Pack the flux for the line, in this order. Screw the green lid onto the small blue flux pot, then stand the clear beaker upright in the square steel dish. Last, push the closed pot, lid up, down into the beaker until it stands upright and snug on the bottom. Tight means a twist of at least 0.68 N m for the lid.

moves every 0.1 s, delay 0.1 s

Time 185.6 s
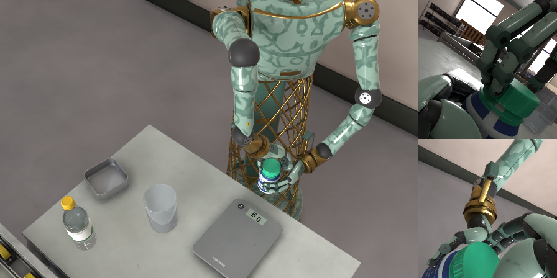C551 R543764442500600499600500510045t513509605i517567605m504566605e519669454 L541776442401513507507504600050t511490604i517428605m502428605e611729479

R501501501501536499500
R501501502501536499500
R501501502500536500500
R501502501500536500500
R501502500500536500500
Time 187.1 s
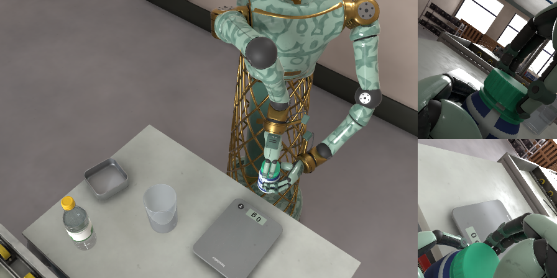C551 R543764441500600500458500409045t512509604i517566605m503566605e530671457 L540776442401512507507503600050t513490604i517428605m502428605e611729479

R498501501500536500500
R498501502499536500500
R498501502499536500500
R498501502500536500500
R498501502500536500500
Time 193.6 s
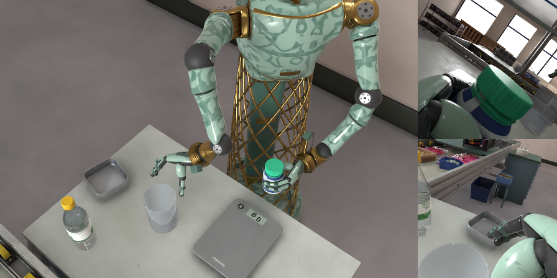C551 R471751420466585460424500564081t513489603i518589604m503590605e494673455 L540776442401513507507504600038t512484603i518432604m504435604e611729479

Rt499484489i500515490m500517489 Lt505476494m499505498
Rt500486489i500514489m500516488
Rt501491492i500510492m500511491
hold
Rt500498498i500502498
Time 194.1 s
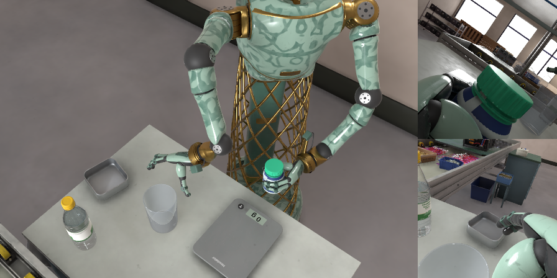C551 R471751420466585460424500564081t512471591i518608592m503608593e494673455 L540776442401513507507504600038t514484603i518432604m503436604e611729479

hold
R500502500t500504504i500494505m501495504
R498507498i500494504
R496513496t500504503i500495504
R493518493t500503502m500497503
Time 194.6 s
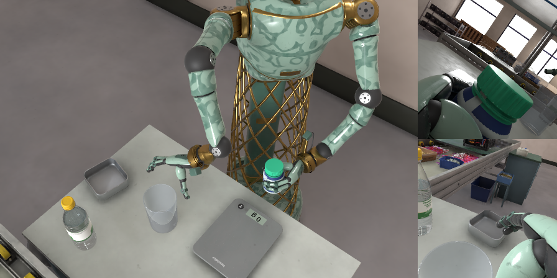C551 R470755418466585460424500565081t513473593i518604594m504606595e494676454 L540776442401513507507504600038t514484603i518432604m503436604e611729479

R492520491t500501501i500501500m500501500
R493519492t500503501i500496502m500498501
R496514495t500500499i500499500m500499500
R498509498t500503501i500496502m500497501
R499504500t500508505i500494503m500496502
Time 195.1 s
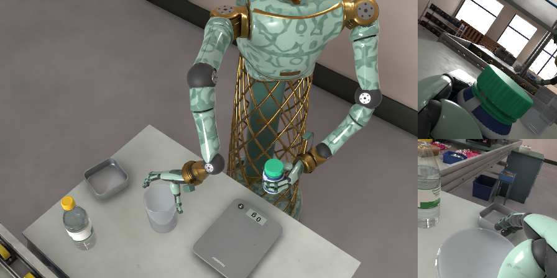C551 R466764414466585460424500565081t513475594i518602595m504604596e495686453 L540776442401513507507504600038t514484603i518432604m503436604e611729479

Rt500513507i500490504m500494502
hold
Rt500493496i500507497m500504499
Rt500489494i500510496 Lt502476494
Rt500491496i500508497m500499503
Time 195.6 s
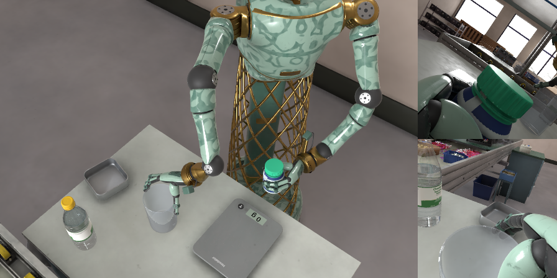C551 R466764414466585460424500564081t513479597i518601596m504603597e495687453 L540776442401513507507504600038t514484603i518432604m503436604e611729479

Rt500496498
Rt500498499m500494504
R501499502500499500500m500494503
Rm500494503
Rm500495503
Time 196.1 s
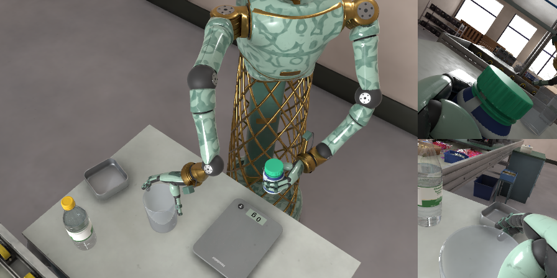C551 R466764414466585459423500564081t513474595i518604595m504596602e495687453 L540776442401513507507504600038t512484603i518432604m503436604e611729479

Rm500495503
Rm500495502
Rm500495502
Rm500495501
Rm500495500
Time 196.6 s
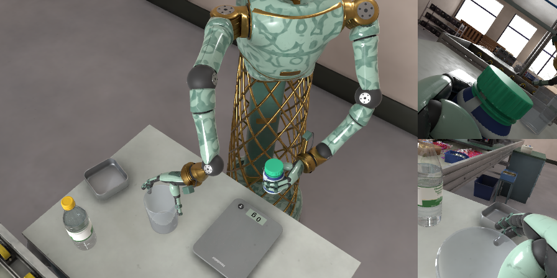C551 R466764414466585459423500564081t513474594i518604595m504589605e495687453 L540776442401513507507504600038t512484603i518432604m503436604e611729479

Rm500496500
Rm500496500
Rm500495500
hold
Rt500503502i500496502m499500500
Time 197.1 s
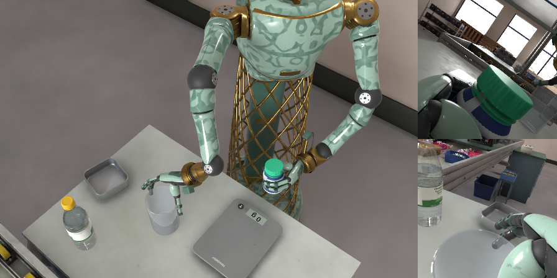C551 R466764413466585459423500564081t513474594i518604595m504583605e495687453 L540776442401513507507504600038t512484603i518432604m503436604e611729479

Rt500509505i500492504m500498500
Rt500515507i500488505m500495500
Rt500514506i500490504m500493500
Rt500512504i500490504m500489500
Ri500493503m500488500
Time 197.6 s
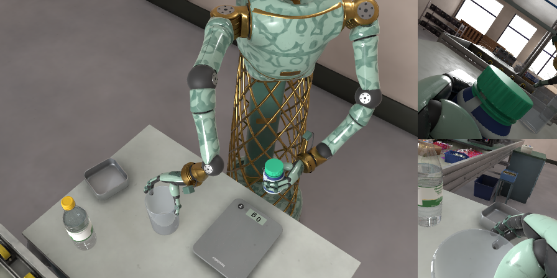C551 R466764413466585459423500564081t513485600i518590601m503583605e495687453 L540776442401513507507504600038t512484603i518432604m503436604e611729479

Rt499509503i500494503m500486500
Rt497511503i500490504m501478498 Lt505476494i499516498m501504499
R500495502t497514503i500489504
R500487502t497514503
R497475504500497500500m501482499
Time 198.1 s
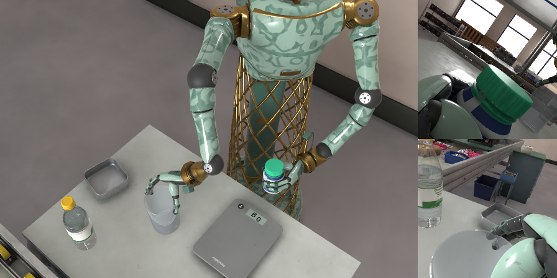C551 R466762413467585459423500564081t513486601i518587604m503582606e495685453 L540776442401513507507504600038t514484603i517433604m504436604e611729479

R492463509500493501500
R482464516499491501500
R470474524499490501500t497513503m501480498
R462486530500489501500
R458494533501489501500
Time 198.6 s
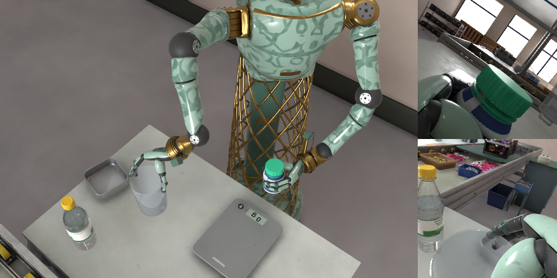C551 R453747423474584453413500549081t513486601i518587605m504583606e481667463 L540776442401513507507504600038t514484603i517433604m504436604e611729479

R456498534501489501500 Lt502476494
R457500534500489501500
R457500534500489501500
R457499534500489502500
R461502532500490502500
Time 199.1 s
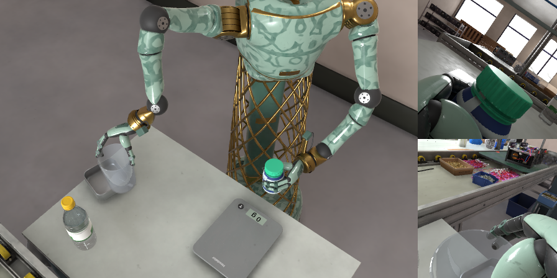C551 R432747439483585449405500531081t512486601i519587605m504583606e468663478 L540776442401513507507504600038t513484603i517433604m504435604e611729479

R468508526500492501500t499513503i498489503m500481499
R478511518500495501500e491513507
R489510510501497502500e496511498 Le496498497
R497506505i499486503m501479498e498508497
Re499505498
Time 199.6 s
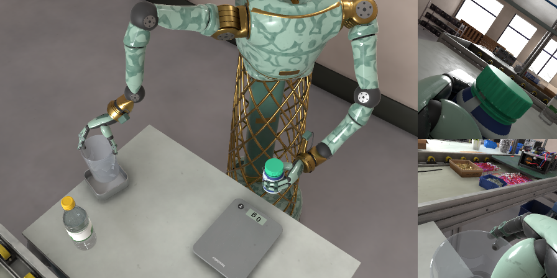C551 R419753449488585448402498519081t513486601i517588604m503582606e461668487 L540776442401513507507504600038t513484603i517433604m504435604e611729478

R501499502
Rm502481498
hold
R501502502499500500500
R501507502
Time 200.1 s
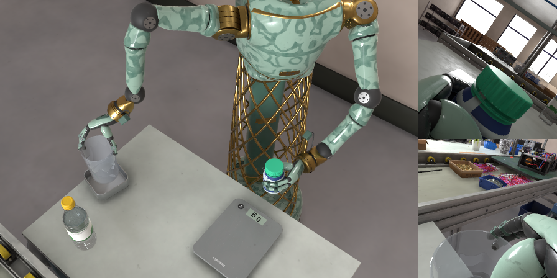C551 R419753449488585448402498520081t513486601i518587605m503582606e461668487 L540776442401513506507504600038t513484603i517433604m504435604e611729478

R501511503498500500500
R501515502497500501500
R501515502
R501512502498500500500
R501508502
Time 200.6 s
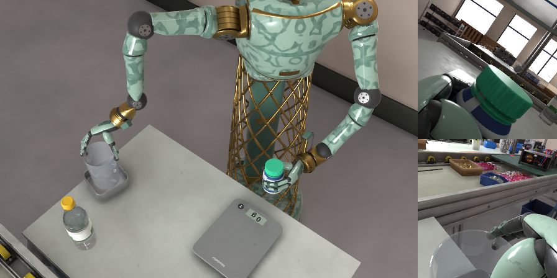C551 R419760449487583445402498520081t513486601i518587605m503582606e457675489 L540776442401513507507504600038t513484603i517433604m504435604e611729478

R502505503
R502502502499500501500
R501500502
hold
hold
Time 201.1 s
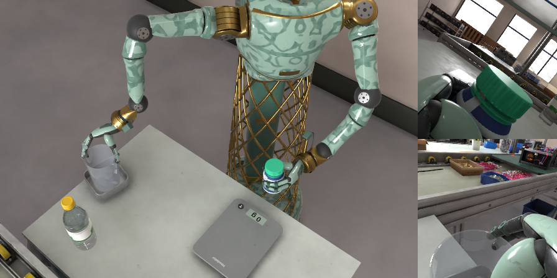C551 R419763449487582444402498520081t513486601i518587605m504582606e456679491 L540776442401513507507504600038t513484603i517433604m504435604e611729478

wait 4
R502498502
hold
hold
hold
R501499501t499507502i499493502m500490500
Rt499500500i500499500m500499500
R501499502t500498499i500501500m500501500
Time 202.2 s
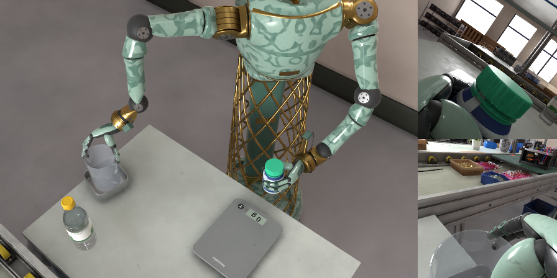C551 R419762449487582444402498520081t513485601i518588604m503583606e456679491 L540776442401513507507504600038t513484603i517433604m504435604e611729478

Rt500497498i500501500m500502500
Rt498497498i500502499m500503500
Rt500495497i500509495m500513496
Rt501490493i500513491m500516493
Rt503490492i500514490m500512494
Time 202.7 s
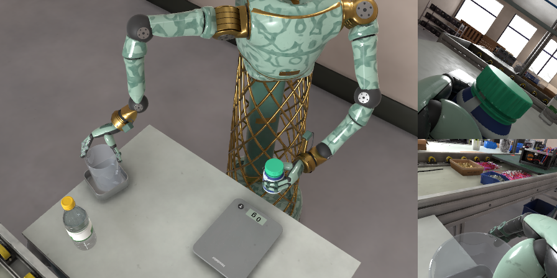C551 R419762449487582444402498520081t512479598i518593603m503592604e456679491 L540776442401513507507504600038t513484603i517433604m504435604e611729478

Rt499496496i500506494m500507495
Rt499502501i500501499
hold
hold
Rt500502501i500499501
Rt500502501
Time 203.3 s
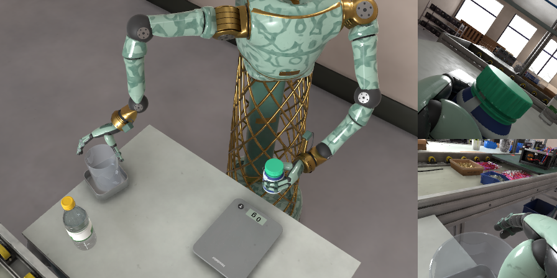C551 R419762449487582444402498520081t513477596i518602597m503602598e456679491 L540776442401513507507504600038t513484603i517433604m504435604e611729478

hold
R502496504
R503489508
R508481511
R516474512501499500500
R527475508502499500500e516470486
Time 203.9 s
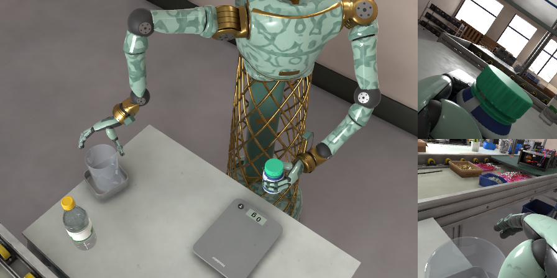C551 R422757452487582444402498520081t513478596i518601597m503602598e458674490 L540776442401513507507504600038t513484603i517433604m504435604e611729478

R538482499502500499500e518478481
R546490491502499499500
R549494486502499499500
R550497485503499499500
R551498486
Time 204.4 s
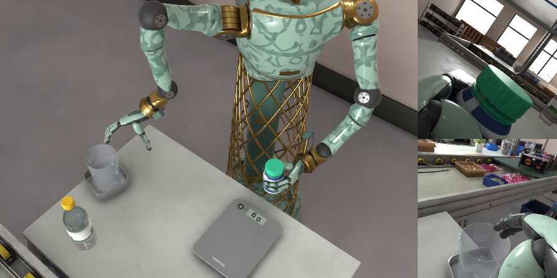C551 R447749447488585448402498518081t513478596i518601597m503602598e468662479 L540776442401513507507504600038t513484603i517433604m504435604e610729478

R552497488502498499500
R552497489
R553498491502499499500
R553498493502499498500
R553498494501499498500
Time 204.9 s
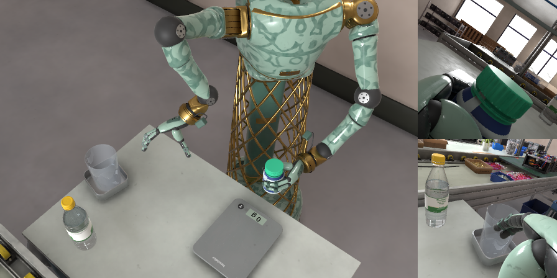C551 R475748441490586451401498516081t513478596i518601597m503602598e480664465 L540776442401513506507504600038t513484603i517433604m504435604e610729478

R554498497502499499500
R554498499502499499500
R554498500502499498500
R554498502502499498500
R554497504502499498500
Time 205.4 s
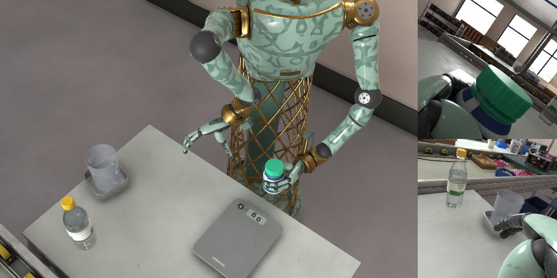C551 R503746440491588454401498515081t513478596i518601597m503602598e502666456 L540776442401513507507504600038t513484603i517433604m504435604e610729478

R554497505502499498500
R554497505502499498500
R554498505503499498500
R554498505503499498500
R549500503503499498500
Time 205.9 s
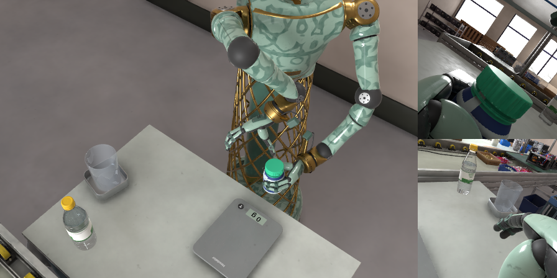C551 R532745441493590457401499513081t513478596i518601597m503602598e523669455 L540776442401513507507504600038t513484603i517433604m504435604e610729478

R542506502e524520501
R530509501502499498500e517521500
R515510501e509514500
R505507501
R501503501
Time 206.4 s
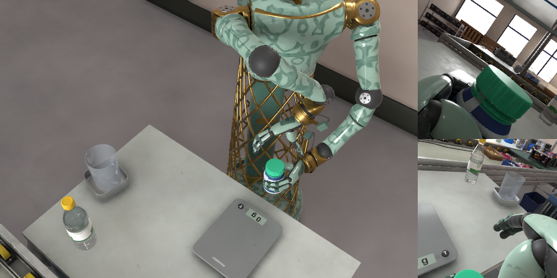C551 R546749442495591460401499512081t513478596i518601597m503602598e531676456 L541776442401512507507504600038t513484603i517433604m504435604e610729478

hold
hold
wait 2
R499500501
R497501500
hold
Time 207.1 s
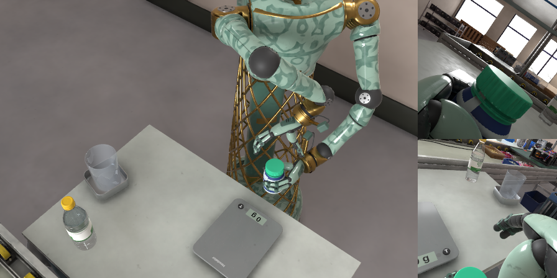C551 R546749441496591460401500511081t513478596i518601597m503602598e531677456 L541776442401513507507504600038t513484603i517433604m504435604e610729478

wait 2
Ri500499500m501499500
Rt500502502i499497502m500490503
Rt501505504i497493505m500457496
Rt500509506i496490506m501442479
Rt500510505i496490505m502451467
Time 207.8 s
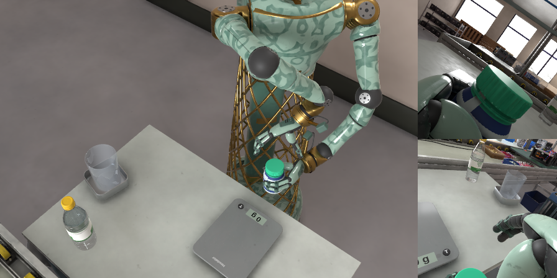C551 R546749441496591460401500511081t513479598i517599599m503586601e531677456 L541776442401513507507504600038t513484603i517433604m504435604e610729478

Rm502475471
Rm501492484
hold
Rm500499495
R500502501t500508501i500495501
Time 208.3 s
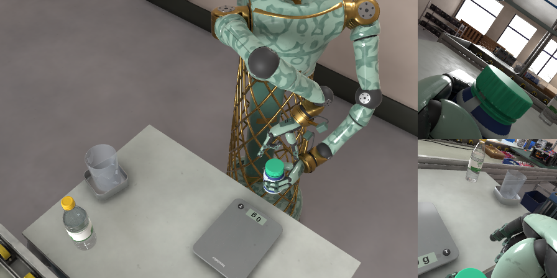C551 R546749441496591460401500511061t513490603i513589604m505537566e531677456 L541776442401513507507504600038t513484603i517433604m504435604e610729478

R500507502 L499499501501500501500
R500513502i500495501 L500499501502500502500
R500519502t499504501i500495501 L500499502503500503500
R501520502t500501500i500497500 L499499502503500503500
R500518502i500498500 L499499501503500502500
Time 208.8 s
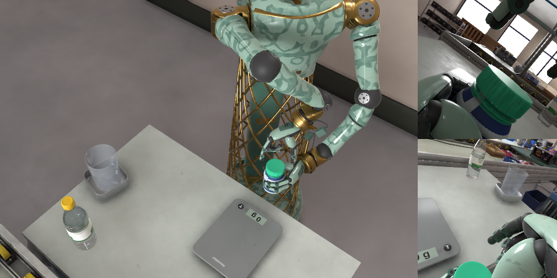C551 R546756441495591460401500511048t513498605i513582605m505536562e533683456 L541775442401509507507500600038t513484603i517433604m504435604e610729479

R499514502 L500499501502500501500
R499510501
R500506501
hold
hold
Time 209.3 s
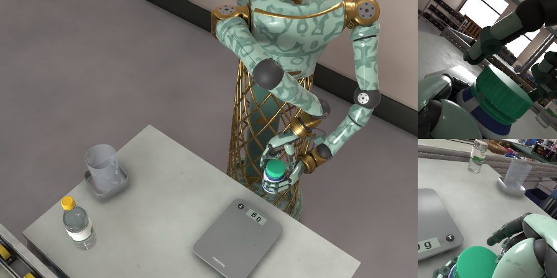C551 R547762441496591460401500511048t513498604i513581605m505536562e534686456 L541775442400507507507498600038t513484603i517433604m504435604e610729479

R499501502
R499502502
hold
hold
hold
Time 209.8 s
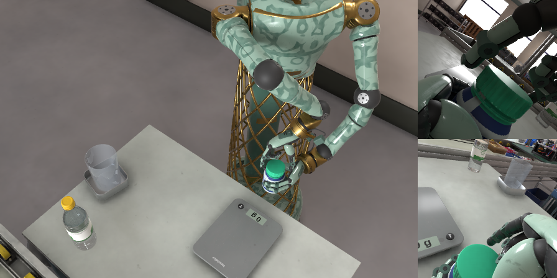C551 R547763442496591460401500511046t513499604i513580605m505536562e534687456 L541775442400507507507498600038t513484603i517433604m504435604e610729479

Rt500506500i500495500
hold
Rt500506500i500495500
Rt500506500i500495500
Ri500495500
Rt500505500i500495500
Ri500495500
Rt500504500i499500500 Li501516499m499505499
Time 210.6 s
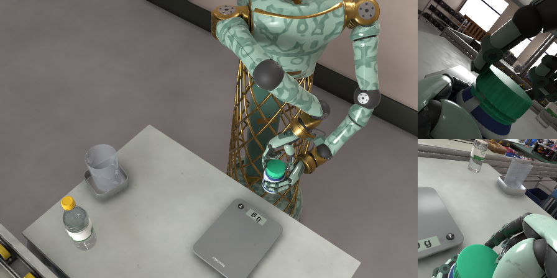C551 R547763442496591460401500511033t513508604i513571605m505536562e534687456 L541775442400507507507498600038t513484603i517433604m504435604e610729479

Rt500499500i500501500 L499499502500500500500
Rt500505500i501493500
Rt500511499i501486499m500500497
R499500501t500516498i501481498 L499499501
Rt501515498i501483498
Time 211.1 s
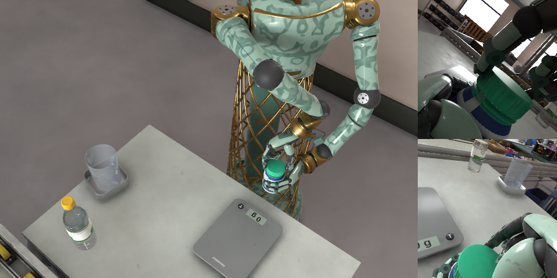C551 R546763442496591460401500511030t513511604i513570605m505537560e534687456 L541775442400506507507498600038t513484603i519432605m503435604e610729479

Rt501517498i501482498m500500497
Ri502482498
Rm500500497
Rm500500497
Lt502488498i499508499m500502499
Lt499500500i500501500m500501500
Rm500501498 Lt500501500i500498500m500499500
Lt500502500i501497500m500497500
Lt501502500i500497500m500496500
Lt501508501i500493501m500491501
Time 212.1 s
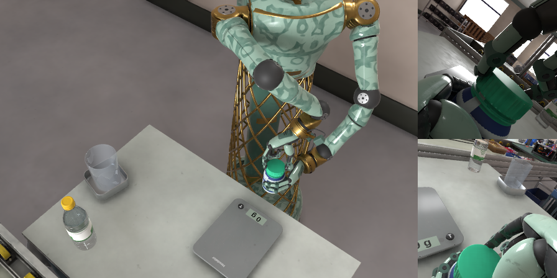C551 R546763442496591460401500511030t513511605i513570605m505537554e534687456 L541775442400506507507498600044t512487603i519428604m503433604e609729479

Lt501519501i499484501m500484501
Lt501519500i499482498m500481500
Lt500516499i499487497m500486500
Li499492496
hold
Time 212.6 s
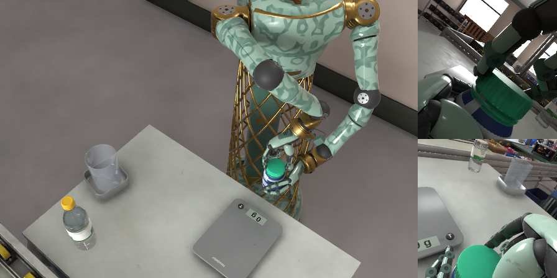C551 R547763442496591460401500511030t512511605i513570605m505538553e534687456 L541775442400507507507498600081t513507604i518411604m503413605e610729479

Li500497499
Rt503517497m500500499 Li500501501
Li500503501
hold
Li501502501
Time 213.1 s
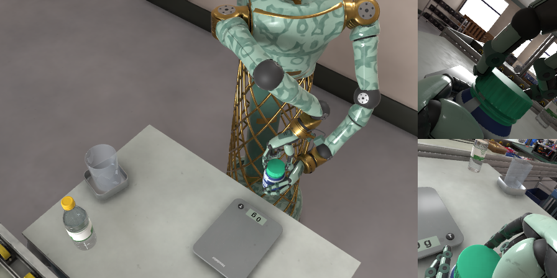C551 R547763442496591460401500511030t513511605i513570605m505538553e534687456 L541775442400507507507498600081t512511603i517411604m503411605e610729479

hold
hold
Lt500499500
hold
hold
hold
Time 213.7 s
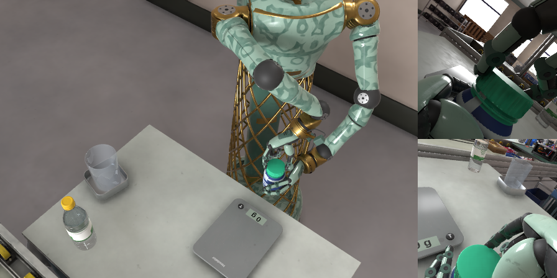C551 R547763442496591460401500511030t514511604i513570605m505538552e534687456 L541775442400507507507498600081t513510603i518411604m503411605e610729479

R499495501 Lt500501500
R498489501
R497478501 Li499500500
R496463500
R495453498
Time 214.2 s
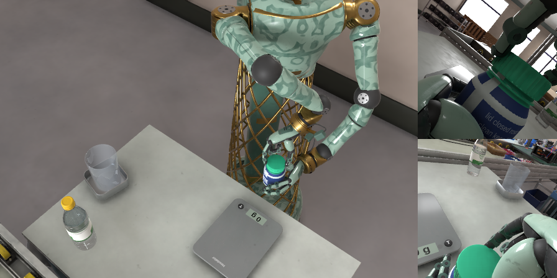C551 R546755441496591460401500511030t514511604i513570605m505538552e533683456 L541775442400507507507498600081t513511603i518411604m503411605e610729479

R493449497 L501499502
R485453497 L506499501
R473462497 L515498500
R461474496 L525497500
R452487496 L535497499
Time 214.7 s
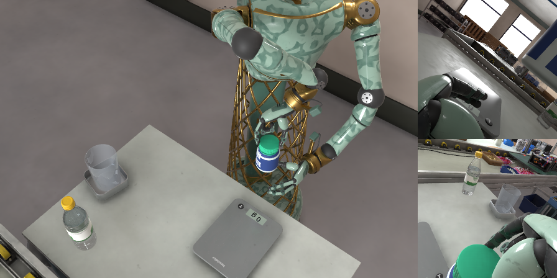C551 R537731439496591460401501511030t514511605i513569605m505538552e520664457 L546775442400507507507498600081t513511603i517411604m503411605e612729478

R448495496 L540497499
R446499497 L541496499
R446500498t500517497e451501510 L534496500
R446500498e450504515 L524498500
R445500499e451506521 L513499500
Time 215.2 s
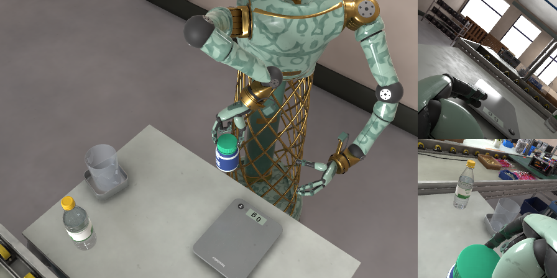C551 R508729437497592460401501511030t514511604i513569605m505538552e494659462 L566773441400507507507498600081t513511603i517411604m503411605e624724479

R444500500 L504499501
R444500501
R445500502 L500499502
R453500503
R466500504
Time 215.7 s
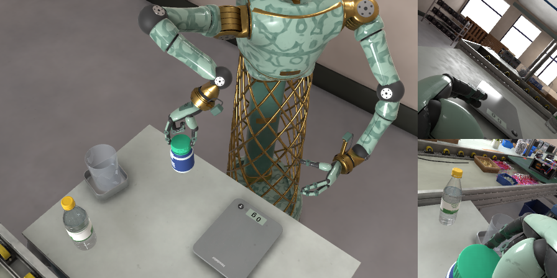C551 R478729437497592460401502511030t513511604i513569605m505538552e466664480 L567773441401507507507498600081t513511603i517411604m503411605e625724479

R475499505
R477498504499501502500e485525521
R477498503499500502500e482551525
R479499503499499502500e489577522
R479501506500500501500e500573518
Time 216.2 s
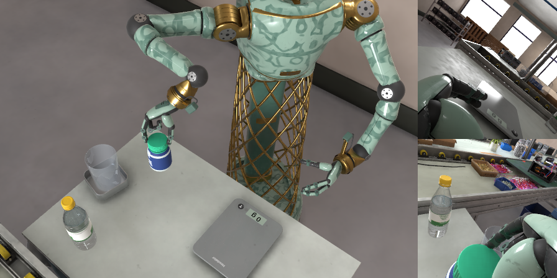C551 R465729438496591459401500510030t513511604i513569605m505538552e455682495 L568773441400507507507498600081t513511603i517411604m503411605e625724479

R477502510501502500500
R478500509
R480499507e501509514
R471499508e501505518
R457499511e502506524
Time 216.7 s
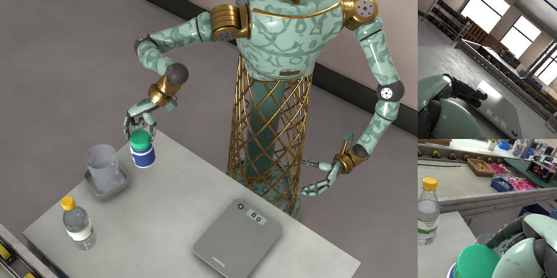C551 R452729442496591460401501511030t513511604i513569605m505538552e456706505 L568773441400507507507498600081t513511603i517411604m503411605e625724479

R450499514e503507524
R449500515e504508518
R455502512
R464504508
R476504505
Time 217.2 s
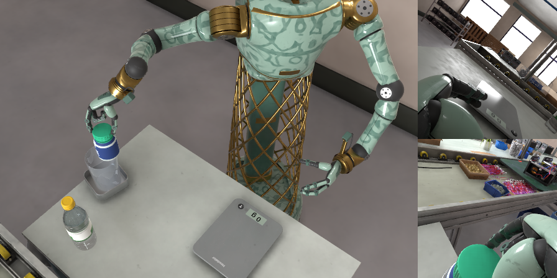C551 R424731449496592460401501511030t513511604i513569605m505538552e458710516 L567773441400507507507498600081t513511603i517411604m503411605e625724479

R489504502
R497503500
hold
hold
hold
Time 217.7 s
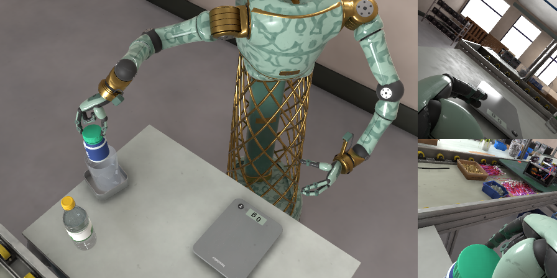C551 R420732449496591460401500512030t513511604i513569605m505538552e458710517 L568773441400507507507498600081t513511603i517411604m503411605e625724479

hold
hold
R503498502
hold
hold
